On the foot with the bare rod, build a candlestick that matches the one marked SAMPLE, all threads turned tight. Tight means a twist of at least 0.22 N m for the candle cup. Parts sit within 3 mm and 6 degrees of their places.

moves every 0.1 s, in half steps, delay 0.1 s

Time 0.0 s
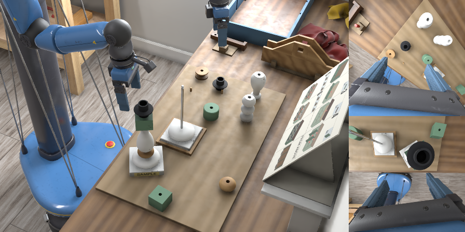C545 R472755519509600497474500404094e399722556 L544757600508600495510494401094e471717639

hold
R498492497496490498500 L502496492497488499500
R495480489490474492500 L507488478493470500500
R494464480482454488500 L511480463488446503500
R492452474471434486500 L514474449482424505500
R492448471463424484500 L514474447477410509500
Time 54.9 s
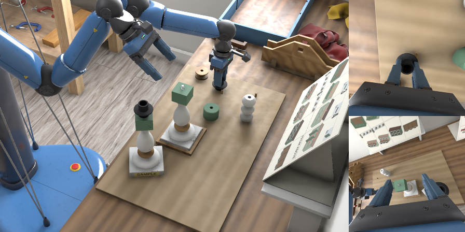C545 R499728521566573480454517413074e409747530 L548808599499600500450500413029e471731611

R487534394499518512500
R485538395499518519500
R484540397497518524500
R485538404498518526500
R486534414499514523500
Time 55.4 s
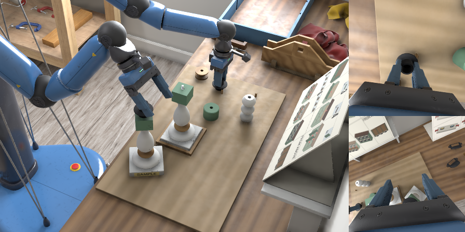C545 R495738492553579469439510421074e408748518 L548808599499600500450500413029e471731611

R490526438499508516500
R493516461498506510500
R495506482 L500500500
R498500496
hold
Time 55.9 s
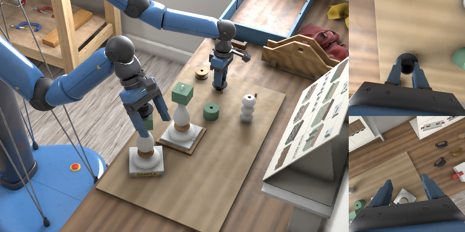C545 R493744477539585465432500426074e410745512 L548808599499600500450500413029e471731611

hold
R500500500
hold
hold
L502502499
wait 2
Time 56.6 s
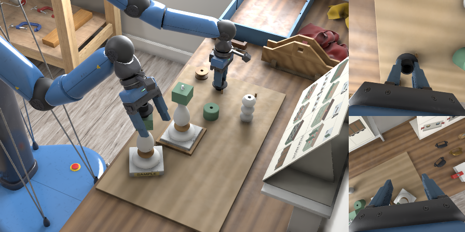C545 R492744477539585464432500426074e410745512 L548808599499600500450500413029e472730611

hold
R502498499 L502498499
R502488499e500488500 L502490499e497492499
R500474500e500474500 L500474500e497476499
R498460501e500462500 L500460500e497466499
R496452502e504458500 L497450499e496468500
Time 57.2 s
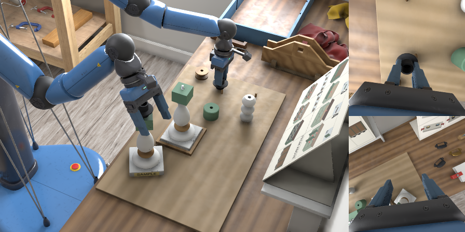C545 R493742477539585464432500426074e410743512 L548807599499600500450500413029e472728611

R498450501e504458500 L497450499e496468500
R500460500e500462500 L500458500e497464499
R500464500e498464501 L500464500e500464500
R500466500e498464501 L500464500e498464501
R500462500e498462501 L500462500e498464501
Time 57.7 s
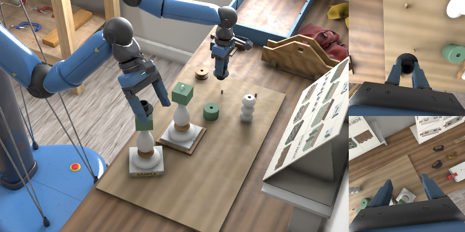C545 R493729477539585464432500426074e411732512 L548794599500600500450500413029e471718611

R497464499e498462501 L498462501e498464501
R497462499e498462501 L498460501e498462501
R498460501e498460501 L498460501e500462500
R500460500e498460501 L500460500e500460500
R500462500e498460501 L500462500e500460500
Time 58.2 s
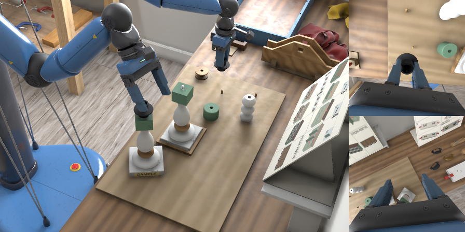C545 R493719477539585464432500426074e411721512 L548783599500600500450500413029e471708611

R500462500e500460500 L500460500e500460500
R498460501e500460500 L500460500e499462498
R498462501e498462501 L500462500e500462500
R498472501e494466501 L500472500e502458499
R500488500e494480501 L500486500e502470499
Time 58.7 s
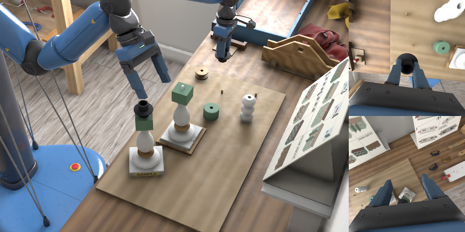C545 R493709477539585464432500426074e411711512 L548773599499600500450500413029e471697611

Re496494502 Le500490500
L500498500
hold
hold
L490490485502502499500
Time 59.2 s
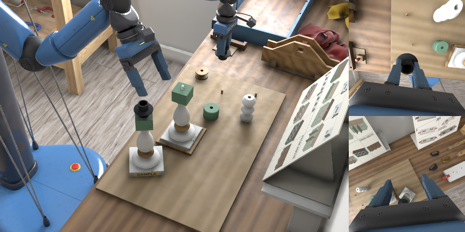C545 R493707477539585464432500426074e410708512 L548771599499600500450500413029e472693611

L479480466502506499500
L465472442500512500500
R497498499 L455464424500516500500
L450460414500520500500
L448458410500522500500
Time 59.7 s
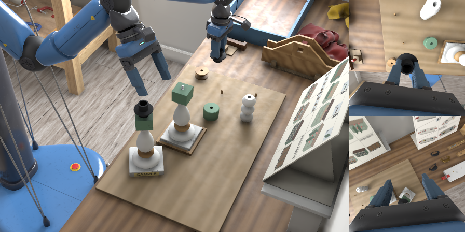C545 R493707477539585464432500426074e410708512 L541766587500600501443501418029e464701607

L448456410499524503500
L449456412499526503500
L449458412501526502500
L449458412500524500500
L453460416500520500500
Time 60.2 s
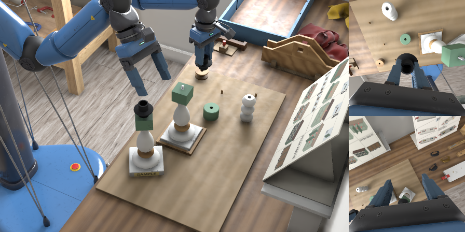C545 R493707477539585464432500426074e410708512 L527754563500600501426501433029e455706596

L458464425500516500500
L468472444498510501500
L480482466498506501500
L490492485
hold
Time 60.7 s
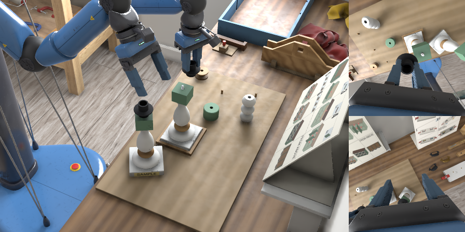C545 R493707477539585465432500426074e410708512 L518746546500600500418500443029e452705588

hold
hold
L492498489
L483498473
L476500463
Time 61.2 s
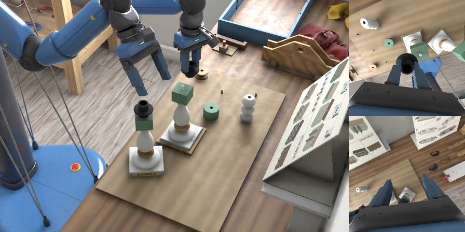C545 R493707477539585464432500426074e410708512 L517746545500600500417500444029e452705588

L475502461
L482506471
L488510481
L494514494
L497518499
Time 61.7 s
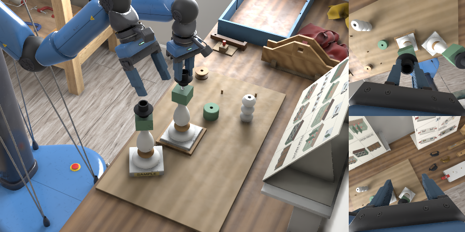C545 R493707477539585465432500426074e410708512 L511748536500600500417500444029e449704584

L500518500
L500514500
L500508500
hold
hold
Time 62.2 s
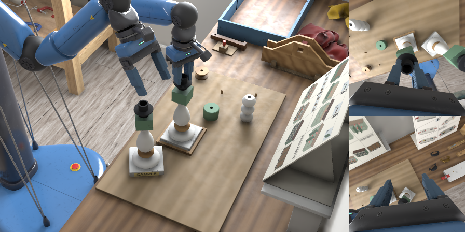C545 R493707477539585464432500426074e410708512 L511751536500600500417500444029e449705584

hold
L500506500500548500500
L500506500500598500500
L500506500500614500500
L500504500502616499500
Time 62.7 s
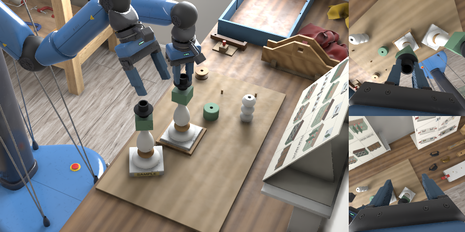C545 R493707477539585464432500426074e410708512 L511751536500600500403500476029e449705584

L500504500502616499500
L500504500501616502500
L500504500501616502500
L500504500500618500500
L500504500500618500500
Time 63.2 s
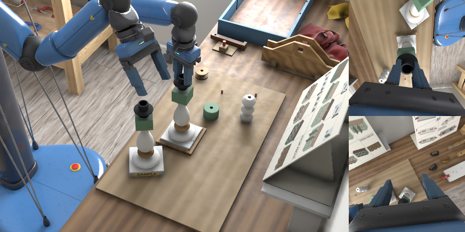C545 R493707477539585464432500426074e410708512 L511751536500600500426500567029e449705584

L500504500502616499500
L500502500502616499500
L500502500501616502500
L498502501501616502500
L498502501502616499500
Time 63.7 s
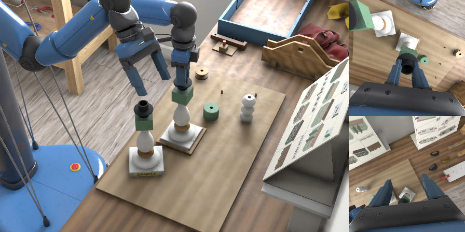C545 R493707477539585464432500426074e410708512 L511751535501600500536500593029e449705584

L498502501502614499500
L498502501502614499500
L498500501503616501500
L500500500503616501500
L500500500500616500500
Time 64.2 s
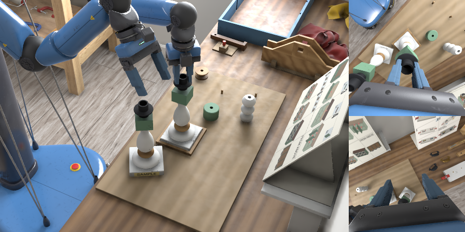C545 R493707477539585464432500426074e410708512 L511751535501600499598499522029e449705584

L498500501500614500500
L500500500500614500500
L500500500500616500500
L498500501500616500500
L498498501500608500500
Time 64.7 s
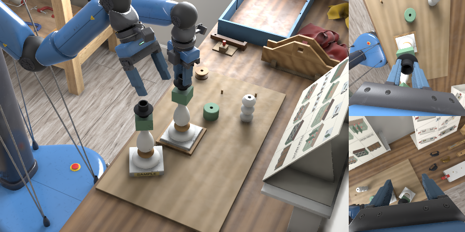C545 R493707477539585464432500426074e410708512 L511751535500600500556500417029e449705584

L500498500500566500500
L500498500500522500500
hold
hold
hold
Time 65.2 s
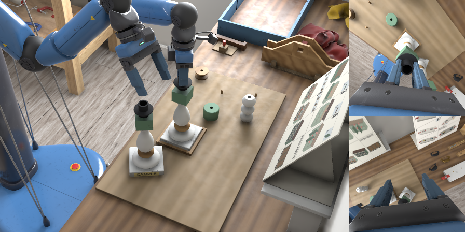C545 R493707477539585464432500426074e410708512 L511751535500600500507500400029e449705584

hold
hold
hold
L498498501500500500512
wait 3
L500500500500474500500
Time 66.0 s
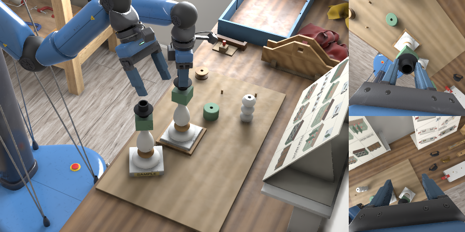C545 R493707477539585464432500426074e410708512 L511751535500600500507500400041e449705584

L500502500502428499500
L500502500502396499500
L500500500500388500500
L500500500500386500500
L500500500500384500500
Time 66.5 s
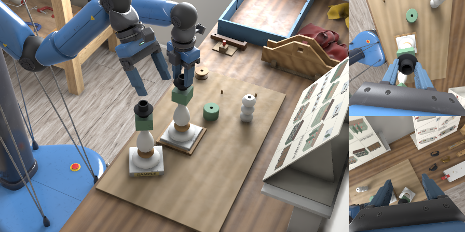C545 R493707477539585464432500426074e410708512 L511752535500600500568500427041e449705584

L500498500500384500500
L498498501500386500500
L498500501499386498500
L500500500499384498500
L500500500500384500500
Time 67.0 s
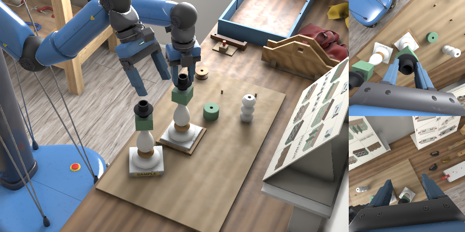C545 R493707477539585464432500426074e410708512 L511752535501600500596499527041e449705584

L500498500500386500500
L500498500500386500500
L500500500500384500500
L498500501500386500500
L498498501499386498500
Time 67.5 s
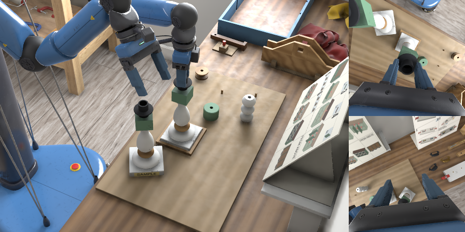C545 R493707477539585464432500426074e410708512 L511752535500600501520499598041e449705584

L500498500499384498500
L500500500499386498500
L500500500500386500500
L498500501498384501500
L500498500499384498500
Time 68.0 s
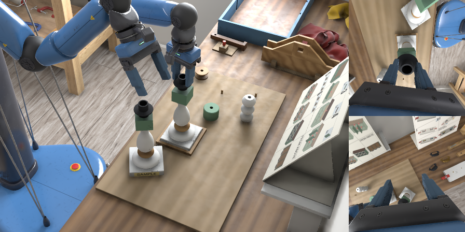C545 R493707477539585464432500426074e410708512 L511752535500600501416500554041e449705584

L500500500499386498500
L498500501500386500500
L498500501500386500500
L500498500500412500460
L500498500500458500500
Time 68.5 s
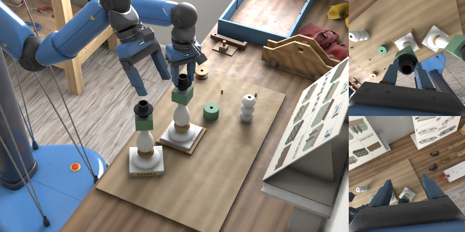C545 R493707477539585464432500426074e410708512 L511752535500600501412500453041e449705584

L500500500500488500500
hold
hold
L500500500
L500500500500528500500
L500500500500574500500
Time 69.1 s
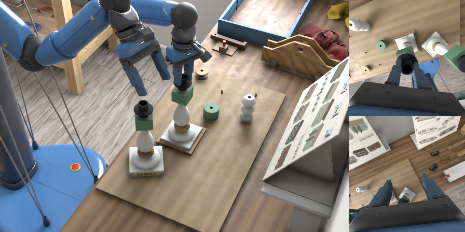C545 R493707477539585464432500426074e410708512 L511752535500600501417500444029e449705584

L500500500500604500500
L500500500500612500500
L500500500500614500500
L500500500500614500500
L500500500500616500500
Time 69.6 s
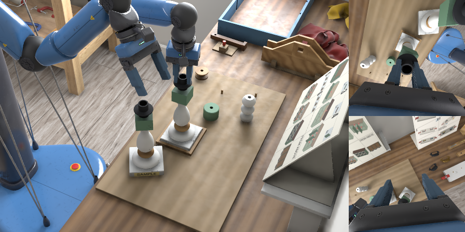C545 R493707477539585464432500426074e410708512 L511752535500600500405500530029e449705584

L500500500500616500500
L500500500501614502500
L500500500501616502500
L498500501500616500500
L498500501500614500500
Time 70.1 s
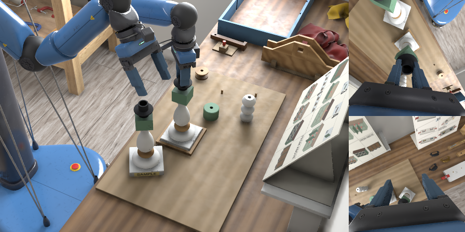C545 R493707477539585464432500426074e410708512 L511752535500600500483500599029e449705584

L500500500503614501500
L500500500503616501500
L500500500502616499500
L500500500502614499500
L500500500502614499500
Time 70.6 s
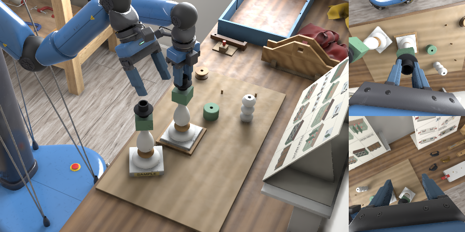C545 R493707477539585464432500426074e410708512 L511752535500600500580500561029e449705584

L500500500502616499500
L500500500502616499500
L500500500502614499500
L500500500502614499500
L500500500500616500500
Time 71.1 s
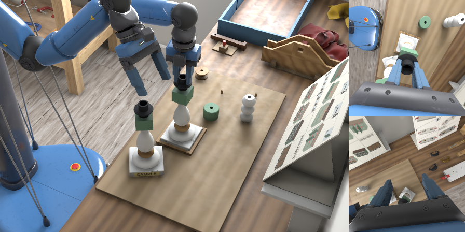C545 R493707477539585464432500426074e410708512 L511752535500600500591500458029e449705584

L498500501500616500500
L498500501500614500500
L500500500500588500500
L500500500500542500500
L498500501500512500500
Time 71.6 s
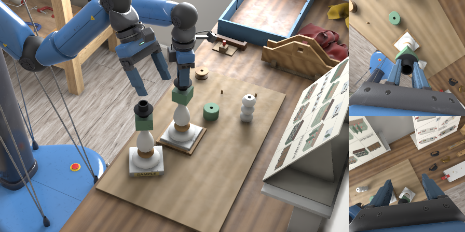C545 R493707477539585464432500426074e410708512 L511752535500600500512500401029e449705584

hold
hold
L500500500500500500512
hold
hold
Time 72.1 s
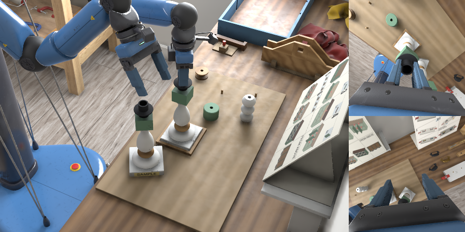C545 R493707477539585464432500426074e410708512 L511752535500600500507500400029e449705584

hold
hold
hold
L498498501500474500500
L498498501500428500500
L500500500500396500500
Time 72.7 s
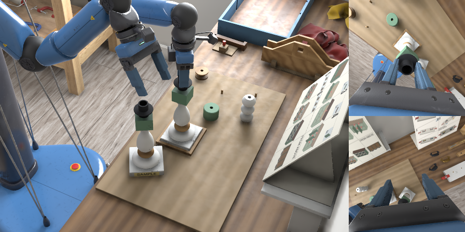C545 R493707477539585464432500426074e410708512 L511752535500600500515500401041e449705584

L500500500500386500500
L500500500500384500500
L500500500500384500500
L500498500500386500500
L498498501500386500500
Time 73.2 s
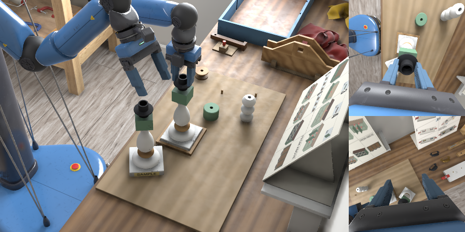C545 R493707477539585464432500426074e410708512 L511752535500600500593500463041e449705584

L498498501500384500500
L498500501500384500500
L500500500500386500500
L500500500500386500500
L500498500500386500500
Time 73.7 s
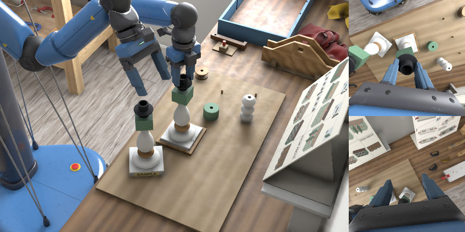C545 R493707477539585464432500426074e410708512 L511752536500600500582500557041e449705584

L500498500500386500500
L500500500499384498500
L498500501499384498500
L497500499500386500500
L500500500500386500500
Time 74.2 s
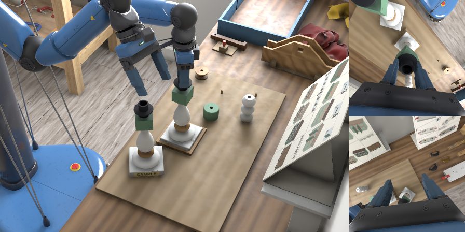C545 R493707477539585464432500426074e410708512 L511752535501600500487500599041e449705584

L500498500500384500500
L500498500500384500500
L500500500499386498500
L498500501499386498500
L498500501500386500500
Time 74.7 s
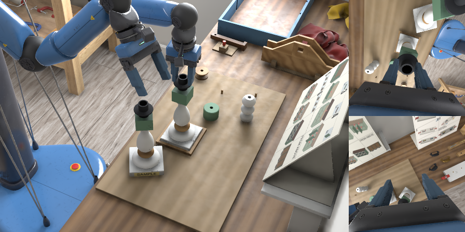C545 R493707477539585464432500426074e410708512 L511752535500600500403500524041e449705584

L500498500500386500500
L500498500500410500460
L500500500500456500500
L500500500
hold
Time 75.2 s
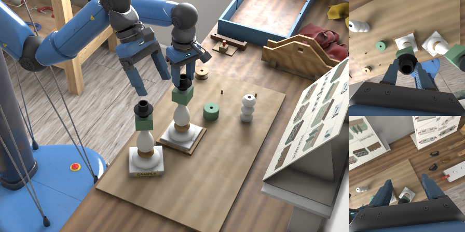C545 R493707477539585464432500426074e410708512 L511752535500600501417500445041e449705584

hold
hold
L498498501499526498500
L498498501500572500500
L500498500500604500500
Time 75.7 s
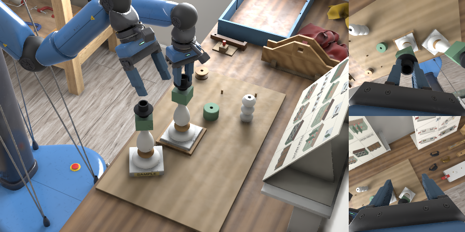C545 R493707477539585464432500426074e410708512 L511752535500600500410500457029e449705584

L500498500500614500500
L498498501500616500500
L498498501500616500500
L500498500500614500500
L500498500500614500500
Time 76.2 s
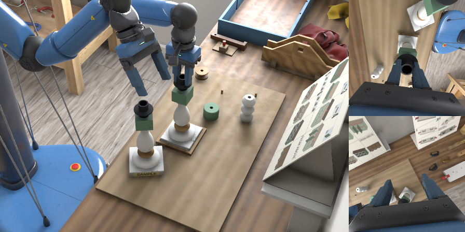C545 R493707477539585464432500426074e410708512 L511752535500600500413500550029e449705584

L498498501500616500500
L498498501500616500500
L500498500503614501500
L500498500503614501500
L498498501500616500500
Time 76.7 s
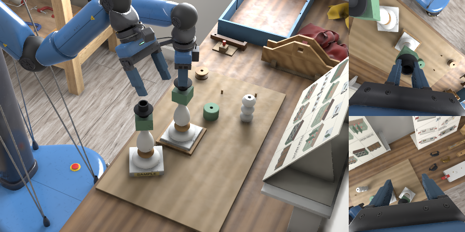C545 R493707477539585464432500426074e410708512 L511752535500600500504500600029e449705584

L498498501500616500500
L500498500502616499500
L500498500502614499500
L500498500502614499500
L500498500502616499500
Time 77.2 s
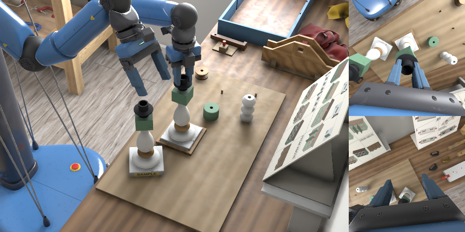C545 R493707477539585464432500426074e410708512 L511752535500600500595500532029e449705584

L500498500502616499500
L500498500502614499500
L500498500502614499500
L500498500500616500500
L498498501500616500500
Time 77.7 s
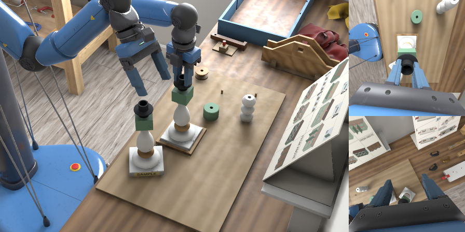C545 R493707477539585464432500426074e410708512 L511752535500600500572500431029e449705584

L498498501500616500500
L500498500500588500500
L498498501500542500500
hold
hold
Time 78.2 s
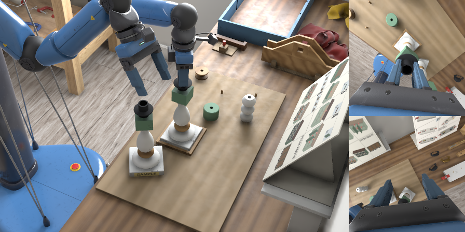C545 R493707477539585464432500426074e410708512 L511752535500600500507500400029e449705584

L500498500500500500512
hold
hold
hold
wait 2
L498500501500492500500
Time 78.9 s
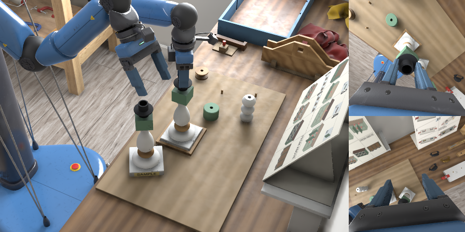C545 R493707477539585464432500426074e410708512 L511752535500600500507500400041e449705584

L498500501500452500500
L500500500500408500500
L500500500500388500500
L500500500500386500500
L498500501500386500500
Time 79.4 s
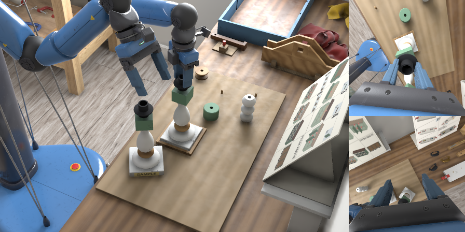C545 R493707477539585464432500426074e410708512 L511752535500600500560500420041e449705584

L498498501500386500500
L500498500500384500500
L500500500500384500500
L500500500500384500500
L500500500500384500500
